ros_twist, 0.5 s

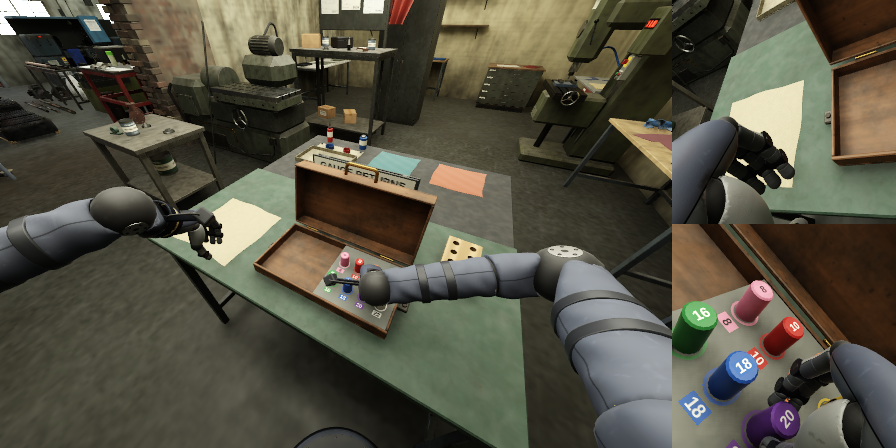R 502 -85 78, 2 0 -100, 98 -17 2, 22, tips 15 27 124, 24 65 126, 6 65 125, -10 43 56, -22 42 51. L 501 302 274, 0 0 -100, -100 0 0, 34, tips 15 -22 124, 21 -72 125, 4 -71 125, -13 -73 122, -28 -74 109. Base. Head 0 42. Camera 134 0 680, 74 0 -67, 0 -100 0

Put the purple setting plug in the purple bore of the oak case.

right_twist: {linear: {x: 0.001, y: 0.001, z: -0.001}, angular: {x: 0.00, y: 0.00, z: 0.00}}
right_gripper: {position: 0.039}
right_thumb: {thumb_x: -0.001, thumb_y: -0.028, thumb_z: 0.002}
right_index: {index_x: 0.000, index_y: 0.027, index_z: 0.002}
right_middle: {middle_x: 0.000, middle_y: 0.027, middle_z: 0.002}
right_ring: {ring_x: 0.000, ring_y: -0.003, ring_z: 0.006}
right_little: {little_x: -0.001, little_y: 0.000, little_z: 0.006}
left_twist: {linear: {x: 0.000, y: 0.000, z: 0.000}, angular: {x: 0.00, y: 0.00, z: 0.00}}
left_gripper: {position: 0.034}
left_thumb: {thumb_x: 0.000, thumb_y: 0.000, thumb_z: 0.000}
left_index: {index_x: 0.000, index_y: 0.000, index_z: 0.000}
left_middle: {middle_x: 0.000, middle_y: 0.000, middle_z: 0.000}
left_ring: {ring_x: 0.000, ring_y: 0.000, ring_z: 0.000}
left_little: {little_x: 0.000, little_y: 0.000, little_z: 0.000}
cmd_vel: {linear: {x: 0.000, y: 0.000}, angular: {z: 0.000}}
head: {pan: 0.00, tilt: 0.00}
